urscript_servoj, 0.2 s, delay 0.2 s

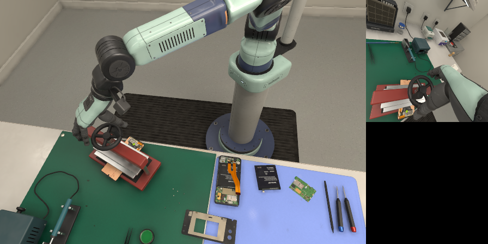R joints -38 44 -53 67 35 48 -1, 712 97 198, -2 0 -100, 99 -15 -2, 96, tips 15 -11 123, 20 103 125, 4 105 126, -13 105 122, -28 104 103. Camera 671 524 742, -24 -50 -83, -83 55 -9
servoj([-0.6595, 0.7764, -0.9227, 1.1693, 0.6091, 0.8393, -0.0256])
rq_move(0)
set_thumb([0.015, -0.011, 0.123])
set_index([0.020, 0.103, 0.125])
set_middle([0.004, 0.105, 0.126])
set_ring([-0.013, 0.105, 0.122])
set_little([-0.028, 0.104, 0.103])

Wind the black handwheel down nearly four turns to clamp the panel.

servoj([-0.1866, 0.7645, -0.3785, 0.9668, 0.8509, 1.1528, -1.1839])
set_thumb([0.015, -0.011, 0.124])
set_index([0.021, 0.104, 0.125])
